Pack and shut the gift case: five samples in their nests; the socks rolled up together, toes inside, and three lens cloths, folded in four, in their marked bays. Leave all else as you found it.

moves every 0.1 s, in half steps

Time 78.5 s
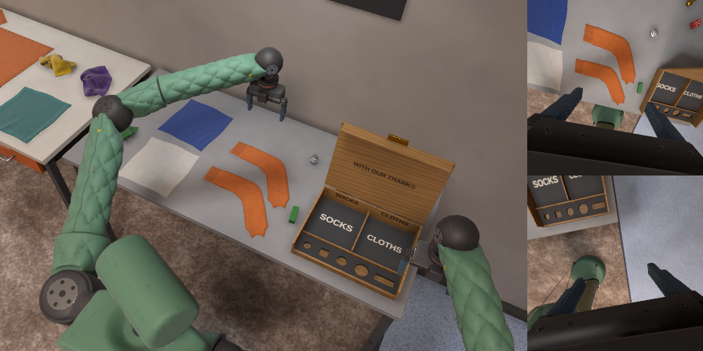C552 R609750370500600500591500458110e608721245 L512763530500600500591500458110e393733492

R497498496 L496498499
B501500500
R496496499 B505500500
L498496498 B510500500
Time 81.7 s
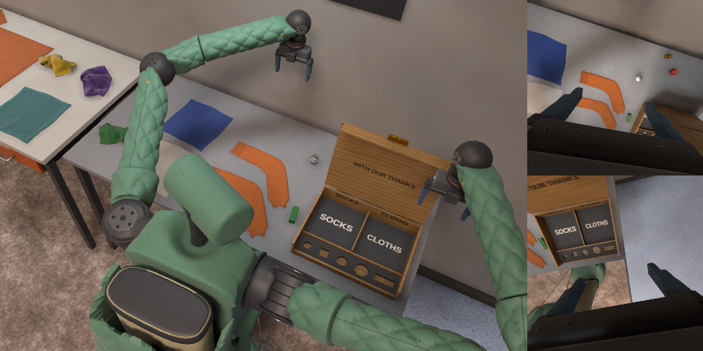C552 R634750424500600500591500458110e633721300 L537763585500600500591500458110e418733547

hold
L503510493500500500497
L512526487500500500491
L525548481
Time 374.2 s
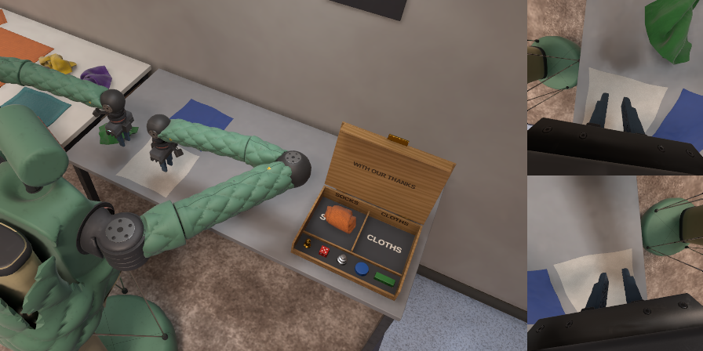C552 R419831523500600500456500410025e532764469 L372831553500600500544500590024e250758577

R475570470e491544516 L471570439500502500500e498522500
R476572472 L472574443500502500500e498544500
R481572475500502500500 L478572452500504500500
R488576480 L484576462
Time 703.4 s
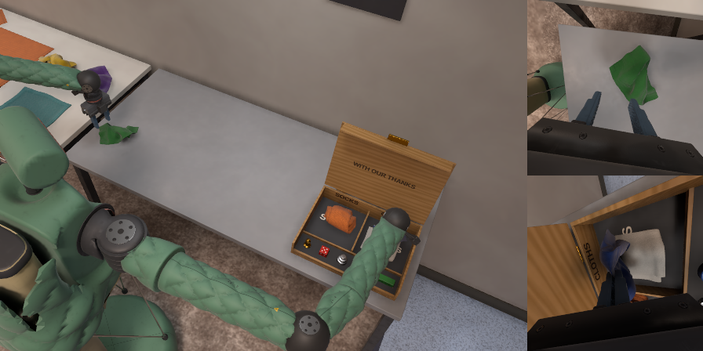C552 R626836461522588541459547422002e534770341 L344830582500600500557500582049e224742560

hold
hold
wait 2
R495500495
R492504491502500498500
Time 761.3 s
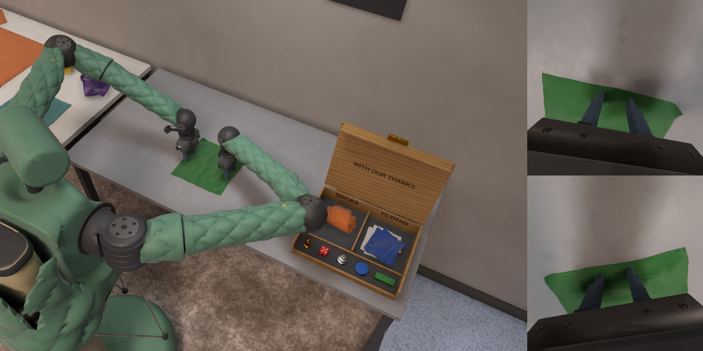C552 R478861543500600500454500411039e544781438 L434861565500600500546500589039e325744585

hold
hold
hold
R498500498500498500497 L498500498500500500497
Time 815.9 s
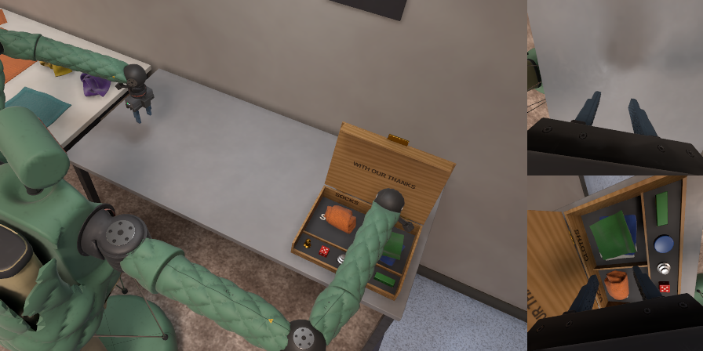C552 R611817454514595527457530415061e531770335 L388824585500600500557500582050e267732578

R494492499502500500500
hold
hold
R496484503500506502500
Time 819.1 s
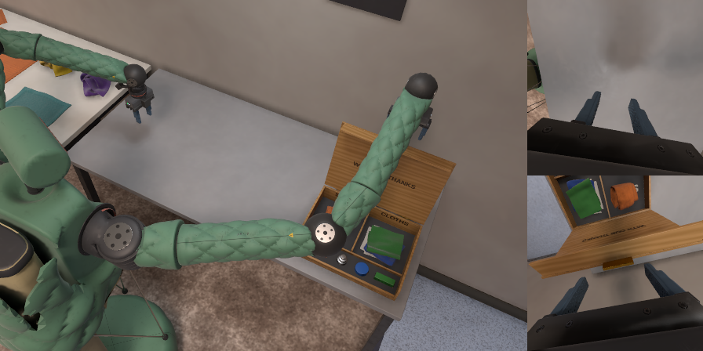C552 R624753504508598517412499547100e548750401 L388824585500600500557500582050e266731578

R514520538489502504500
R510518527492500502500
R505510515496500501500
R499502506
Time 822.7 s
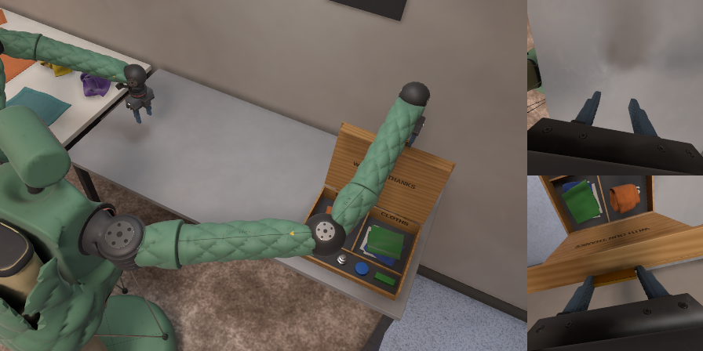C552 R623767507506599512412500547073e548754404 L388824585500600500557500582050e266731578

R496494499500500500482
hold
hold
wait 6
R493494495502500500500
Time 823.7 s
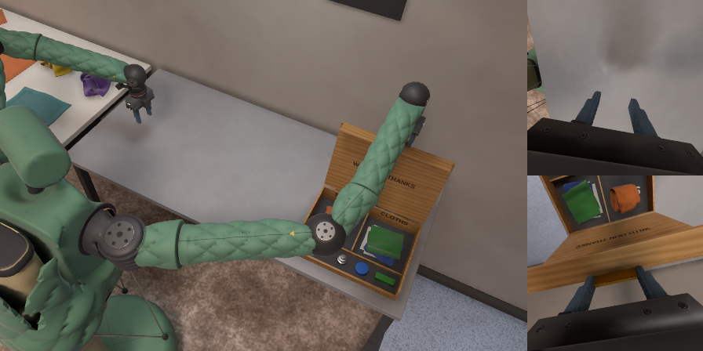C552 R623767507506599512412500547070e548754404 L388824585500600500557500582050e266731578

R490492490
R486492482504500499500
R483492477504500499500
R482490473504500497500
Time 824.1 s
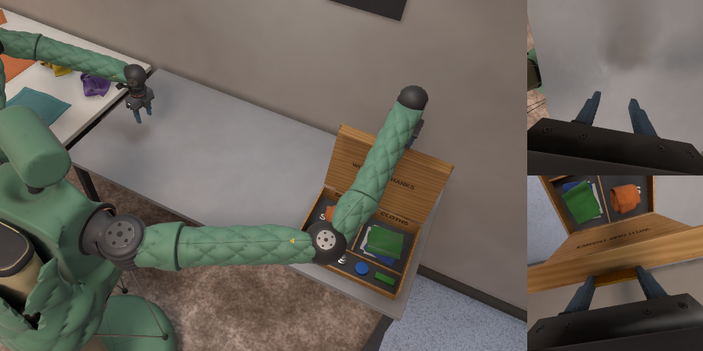C552 R621767503508599515412500547070e548756398 L388824585500600500557500582050e266731578

R482492473504500497500
R482492471505500497500
R480492471504500497500
R479492470504500499500
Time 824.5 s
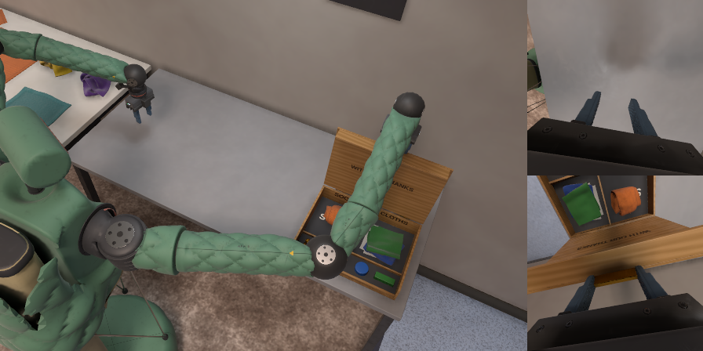C552 R618766498510598519411500547070e548758389 L388824585500600500557500582050e266731578

R482494471504500497500e497502474
R481494469505500497500
R481494469504500497500
R482496471504502497500
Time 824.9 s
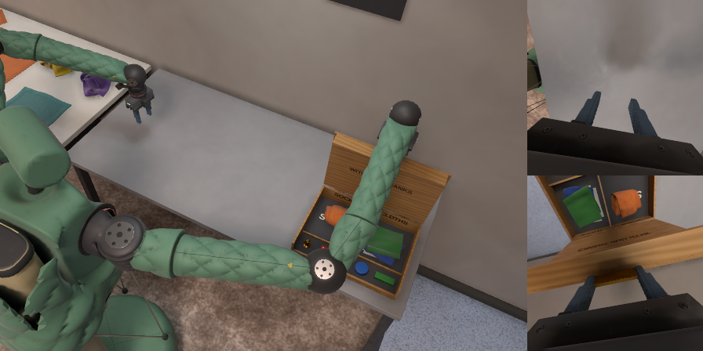C552 R615766492512596524411500546070e547759379 L388824585500600500557500582050e266731578

R482496471504502497500
R482496471504502497500
R482496471504502497500
R482496473504500497500
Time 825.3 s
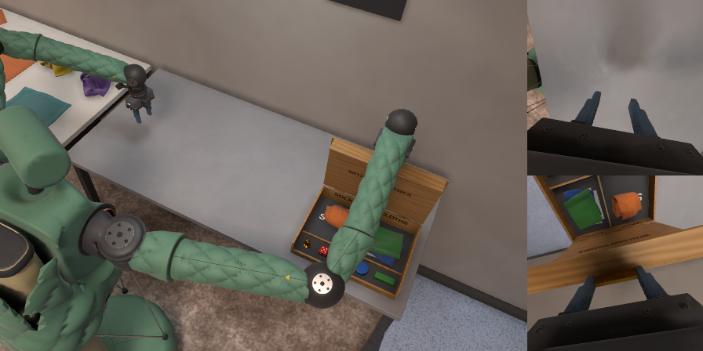C552 R613767487514595527411500547070e545761370 L388824585500600500557500582050e266732578

R485496477504500499500
R486494482
R489494486500500500500
hold
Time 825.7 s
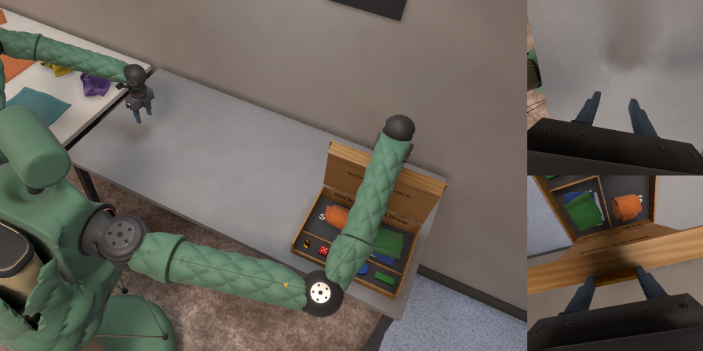C552 R611767483515594529411500546070e544762365 L388824585500600500557500582050e266732578

hold
hold
R492492489500502500500
R488494482502502498500
R482498471505502497500
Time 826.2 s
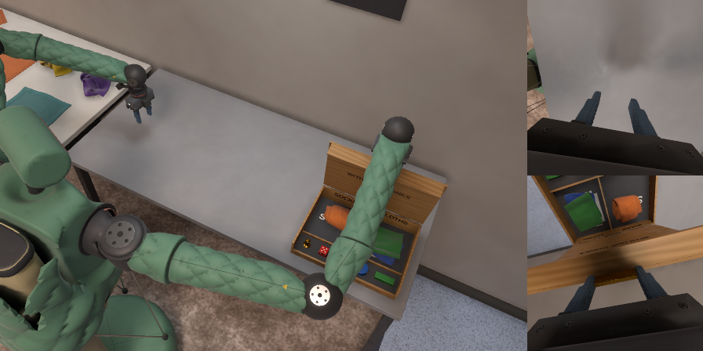C552 R610767482515594530411500546070e543763362 L388824585500600500557500582050e266732578

R478500464505502497500
R475502458507500496500
R475504458507500496500
R475506456507502494500
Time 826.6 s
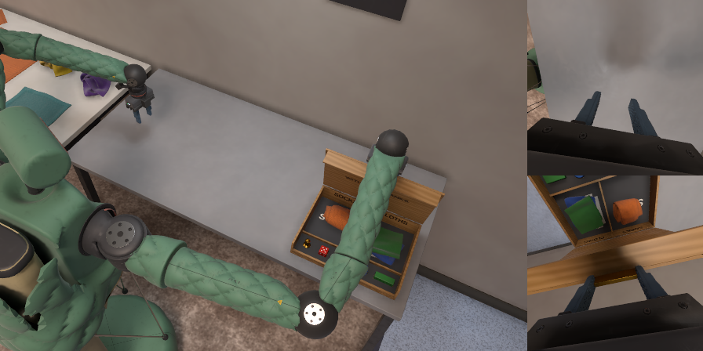C552 R606770474518592536411500546070e539766351 L388824585500600500557500582050e266732578

R475508456507502494500
R475510456507502494500
R475510458507502496500
R475512458507502496500
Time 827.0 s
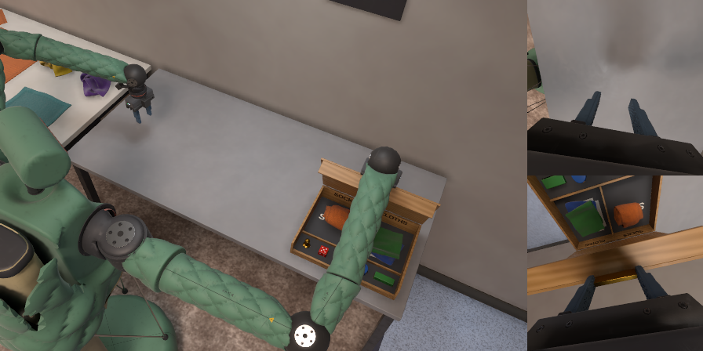C552 R602773466521588541411500546070e533768338 L388824585500600500557500582050e266732578

R475514458507502494500e475516456 Le513504505
R475516458507502494500
R477516460507502494500
R477520460507500494500
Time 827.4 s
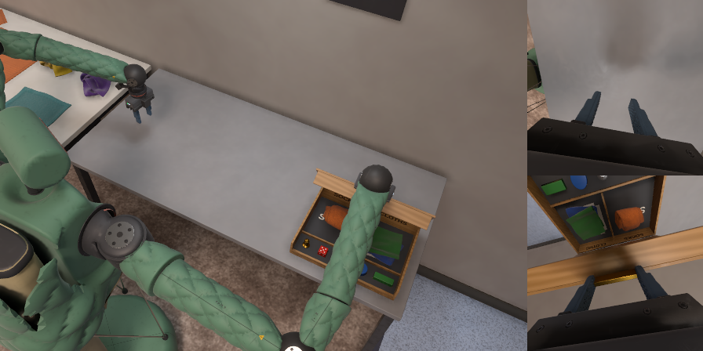C552 R597778458524585547412500547070e526771327 L388824585500600500557500582050e266732578

R477522460507500494500
R477522460507500494500
R478524462507500494500e470514463
R478524464507502494500e468520462
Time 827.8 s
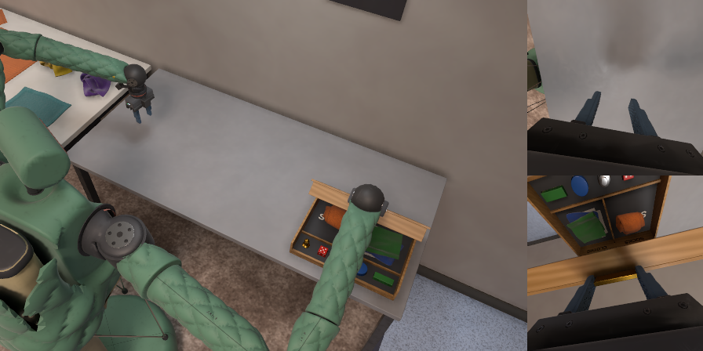C552 R593784451527581552411500546070e518774316 L388824585500600500557500582050e266732578

R478526464507502494500
R481528465507502496500
R481530465507500496500
R483530467507500496500
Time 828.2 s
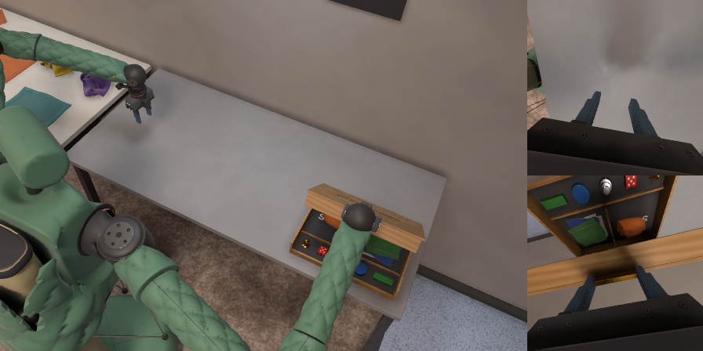C552 R590791444530576557411500546070e509778307 L388824585500600500557500582050e267732578

R483532469507500494500
R483534469509502496500
R483536469509502496500e468518474
R484536471507502496500e468520474
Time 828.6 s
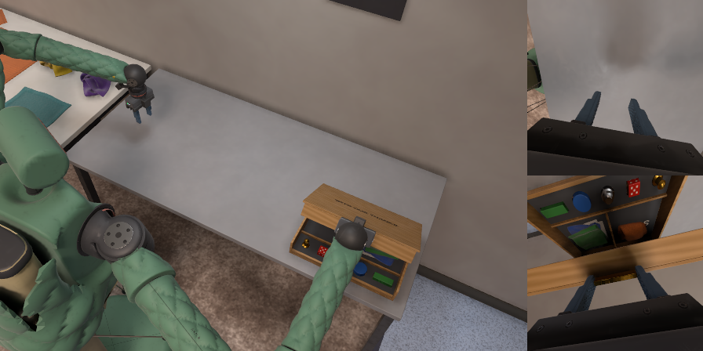C552 R587799439533571563411500546070e501781300 L388824585500600500557500582050e267732578

R484536473507502496500e471520479
R487536474507502496500e471516479
R487538474507502496500e472518481
R487540476507502496500
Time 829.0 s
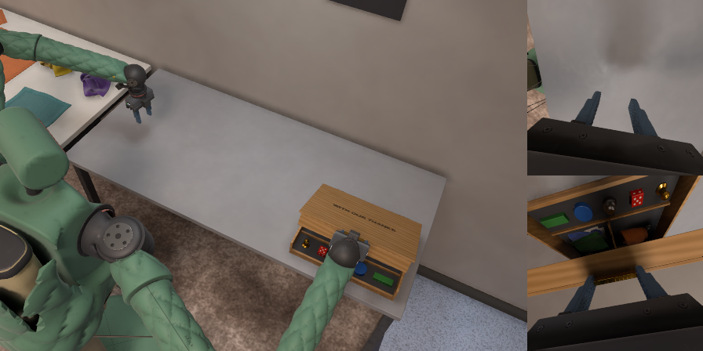C552 R584808434535566567411500546070e493786294 L388824585500600500557500582050e267732578

R487540478507502496500
R487542478507500494500
R488542480507500494500e477518488
R490542482507502496500e480524492
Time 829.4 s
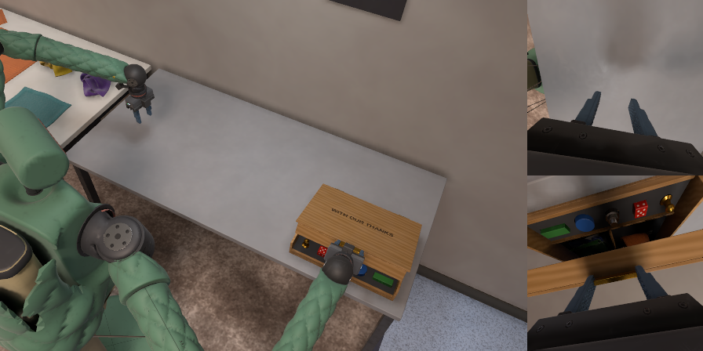C552 R583816431537561571411500546070e486790290 L388824585500600500557500582050e267732578

R490540484507502496500
R491538486505502497500
R493538485505502497500
R494532489505500497500e489520498
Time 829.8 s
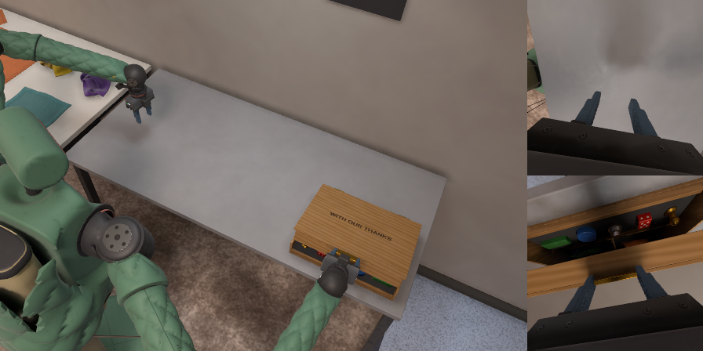C552 R581826428539555574411500546070e481794288 L388824585500600500557500582050e267732578

R494526491504500497500
R494520491502502498500
R494516493502502500500
R496510493502500500500
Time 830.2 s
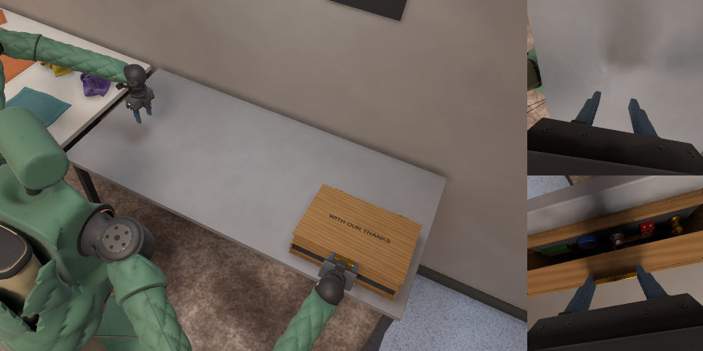C552 R581831427540552576411500547070e479797287 L388824585500600500557500582050e267732578

R497506495
R497504495500500500500
hold
hold
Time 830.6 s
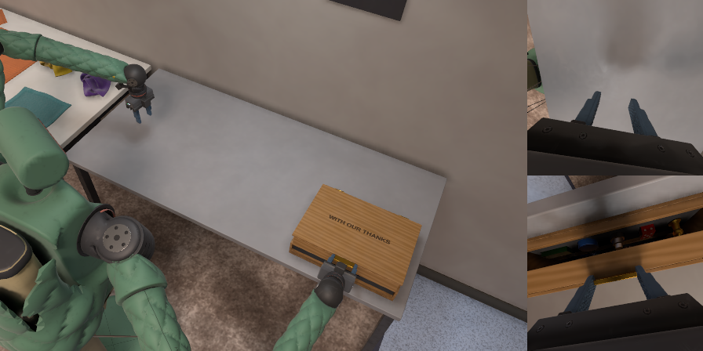C552 R581833427540551576411500546070e478798287 L388824585500600500557500582050e267732578

hold
R497496496
R497500496
R497506496502502500500
R497510496504502497500e501512504
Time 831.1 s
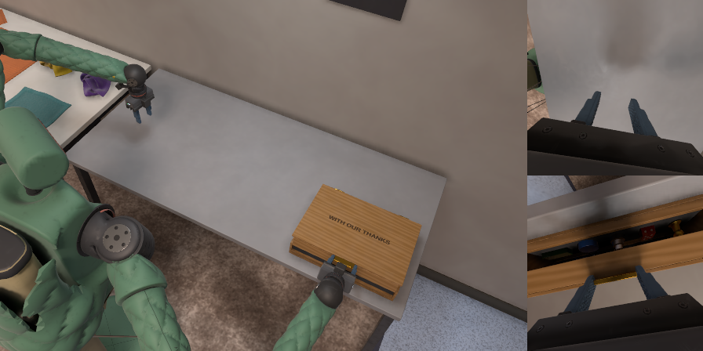C552 R580834427540550577411500546070e478798287 L388824585500600500557500582050e267732578

R497512496e498516502
R497512495502502500500
R497512496502500500500
R497512496502500498500
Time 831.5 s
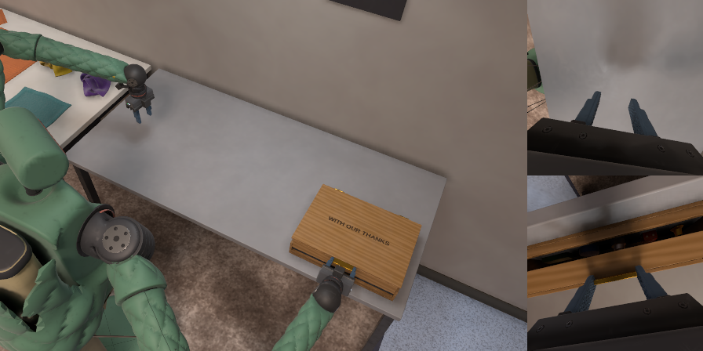C552 R580837426541548578412500547070e477801287 L388824585500600500557500582050e267732578

R497510496502500498500
R497508496502500500500
R497506496502502500500
R497506496502502500500
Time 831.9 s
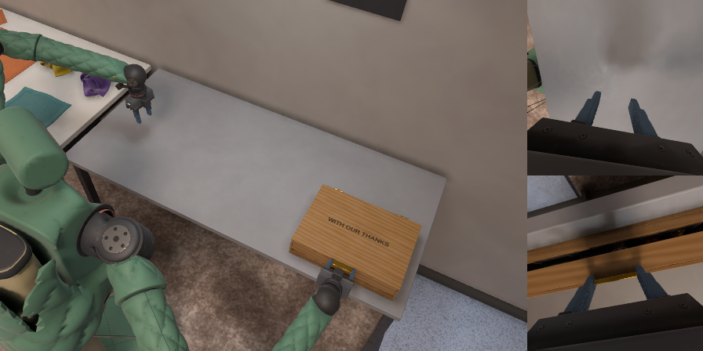C552 R580840426541546579411500546070e476803287 L388824585500600500557500582050e267732578

R497506496
R497506496502502500500
R498504498
R500502498
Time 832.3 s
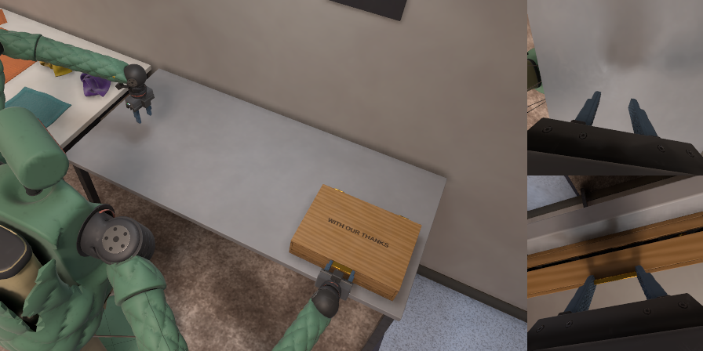C552 R580842426541545579411500546070e475804287 L388824585500600500557500582050e267732578

R500500498
R499500496502502500500
R499500496
R497500496e504512507
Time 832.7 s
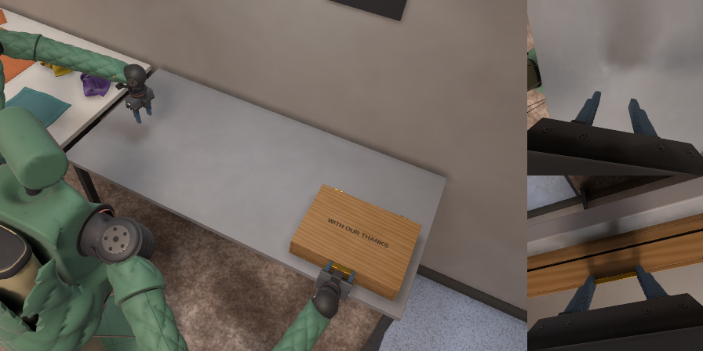C552 R580843426542544579412500547070e475805287 L388824585500600500557500582050e267732578

Re503508505
hold
hold
hold
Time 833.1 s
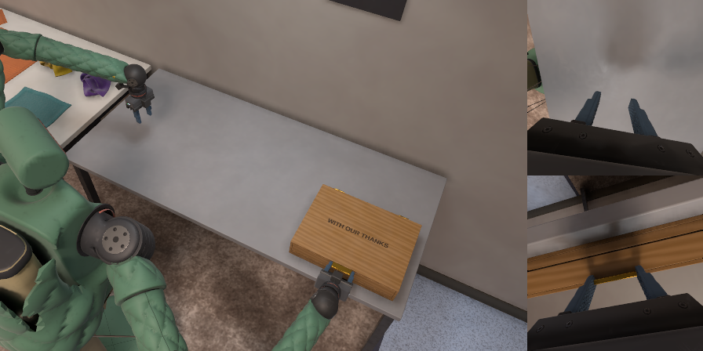C552 R580844426542544579412500547070e474806288 L388824585500600500557500582050e267732578

R497496496
R497498496
R497500496
R497500496
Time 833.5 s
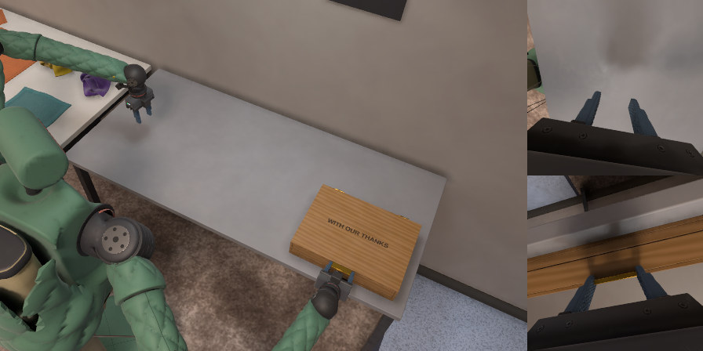C552 R580844426542544579412500547070e474806288 L388824585500600500557500582050e267732578

R497500496500500500500
hold
hold
R500498498500500500510
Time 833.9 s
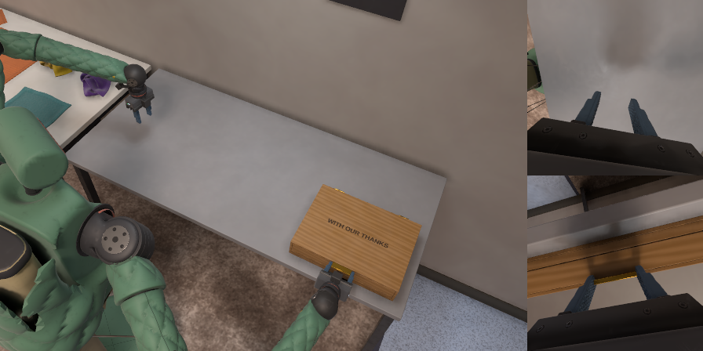C552 R580844426542544580412500547070e474807288 L388824585500600500557500582050e267732579

R500496498500500500520
hold
hold
hold
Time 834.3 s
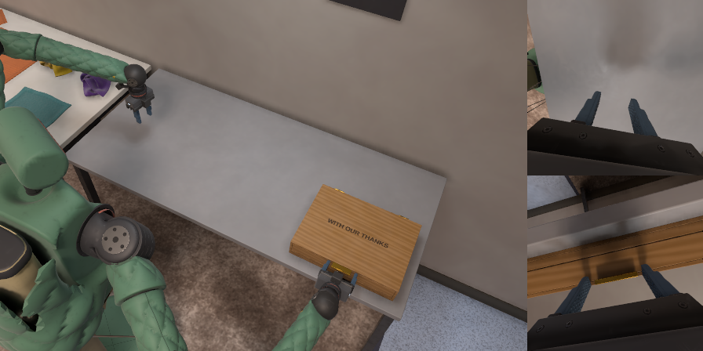C552 R580844426542544580412500547090e474807288 L388824585500600500557500582050e267732579

R496494499500500500505
R494492493
R491490488
R487488478
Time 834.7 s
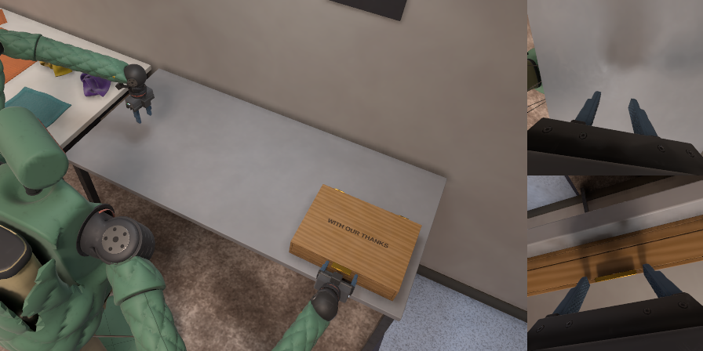C552 R580843425542544579412500547095e473806287 L388824585500600500557500582050e267732579

R486482472
R483476469
R483472469e475502489
R486474472e480500490
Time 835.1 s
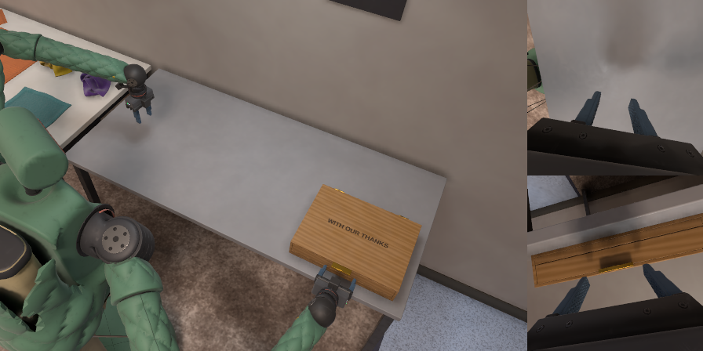C552 R577839418542544579412500547095e467806284 L388824585500600500557500582050e267732578

R490476482e489500494
R494486491e498498498
Re504498501
hold
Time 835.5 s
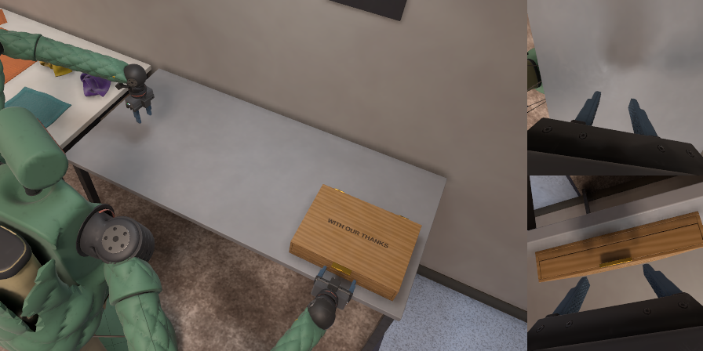C552 R576837416542544579412500547095e465806283 L388824585500600500557500582050e267732579

hold
hold
hold
R496484499496500501500
R493470497493500504500e518466498
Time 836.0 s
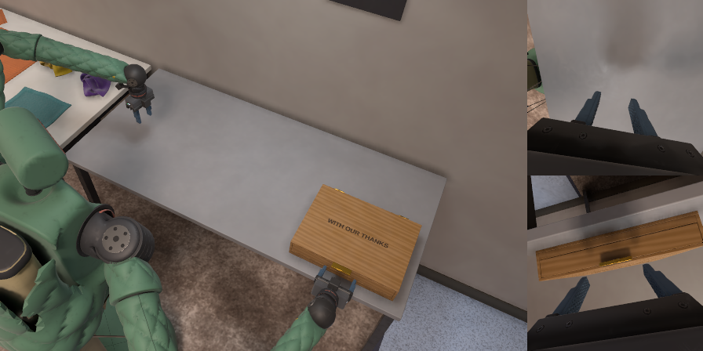C552 R576836416542545579412500547095e465805283 L388824585500600500557500582050e267732579

R493452497487500507500e524448495
R493440495484500510500e527434494
R491430496482500510500e533428499
R489422496480500510500e533428501
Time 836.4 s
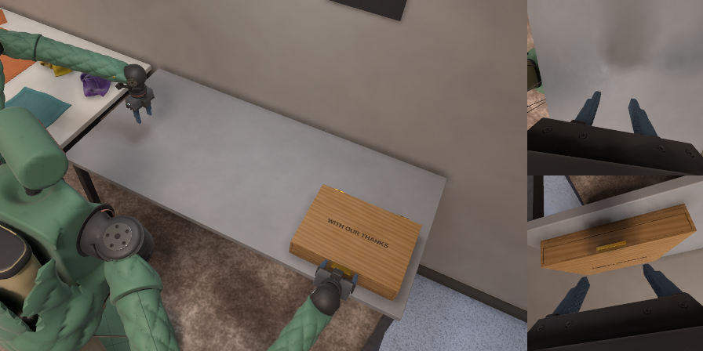C552 R574823416538557573412500547095e469792281 L388824585500600500557500582050e267732579

R489420494480500510500e531434504
R491424494480500510500e535440509
R491426496480500510500e535448511
R491432496482500510500e536456515
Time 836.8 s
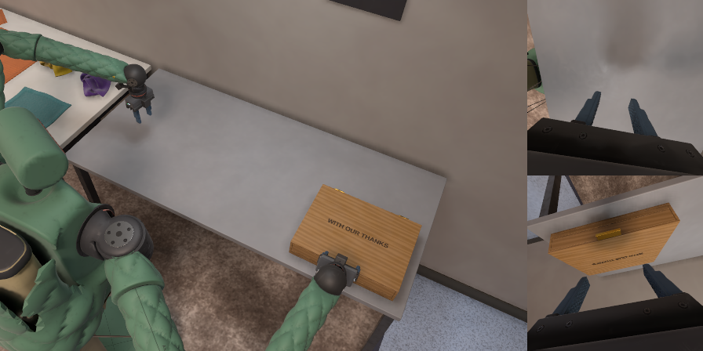C552 R573809415534569564412500547095e474780282 L388824585500600500557500582050e267732578

R493448497487500507500
R495464497493500504500
R495480497496500503500
hold
